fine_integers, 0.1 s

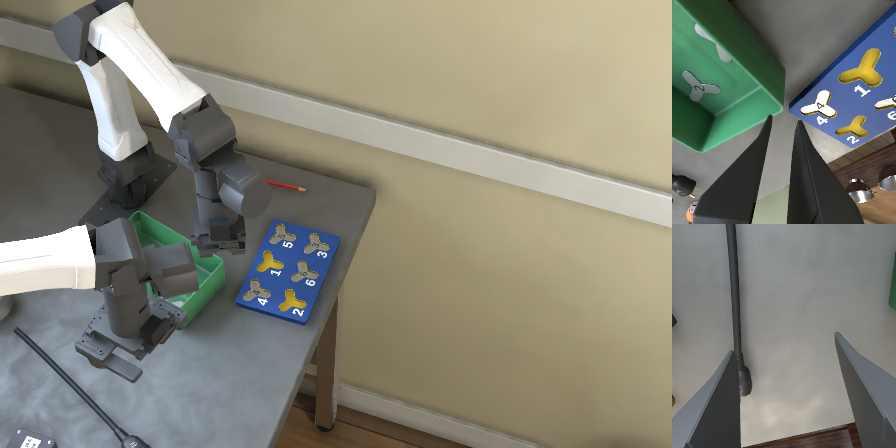R 273 3 928, -1 -3 -100, -1 100 -3, 75. L 301 241 911, 15 -18 -97, 78 62 1, 19. Camera 937 -555 2262, -30 54 -79, 86 51 3
27298,334,92805,147,-31280,406,7500,30106,24096,91098,12752,26269,-1389,1889

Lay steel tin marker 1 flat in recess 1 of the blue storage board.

27283,344,92810,153,-31281,402,7500,27131,21615,91044,13002,26416,-1089,1904
